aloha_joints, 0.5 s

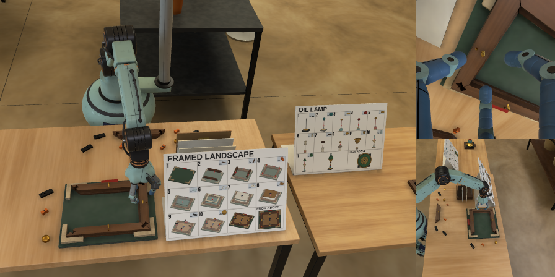R joints -7 34 81 -1 57 98, 558 70 91, 0 1 -100, -1 -100 -1, 53, tips 0 -35 147, 30 17 147, -30 18 147. Torso joints 266. Base. Camera 1522 48 1221, -72 18 -67, 17 98 8
[-0.120, 0.597, 1.412, -0.014, 0.988, 1.709, 0.38, 0.000, -0.035, 0.147, 0.030, 0.017, 0.147, -0.030, 0.018, 0.147, 0.266, 0.000, 0.000, 0.000]

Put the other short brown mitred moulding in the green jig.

[-0.121, 0.582, 1.417, -0.017, 0.993, 1.711, 0.37, 0.000, -0.035, 0.147, 0.030, 0.017, 0.147, -0.030, 0.018, 0.147, 0.266, -0.002, -0.001, 0.000]
